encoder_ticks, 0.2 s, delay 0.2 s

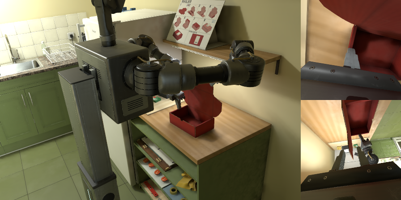R joints 85 28 -81 81 -63 20 53, 601 -69 298, -2 66 -75, -100 -7 -4, 35. L joints 85 20 -115 98 -61 -20 -13, 526 156 87, 21 0 -98, 1 -100 0, 0. Torso joints 896. Base. Camera -369 -974 843, 47 77 -43, 83 -55 -8
3016,2363,1131,2967,1329,2270,2647,35,3012,2271,734,3163,1354,1818,1905,0,896,0,0,2048

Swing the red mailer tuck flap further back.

3015,2351,1143,2950,1327,2274,2684,35,3008,2272,732,3159,1359,1817,1899,0,896,0,0,2048
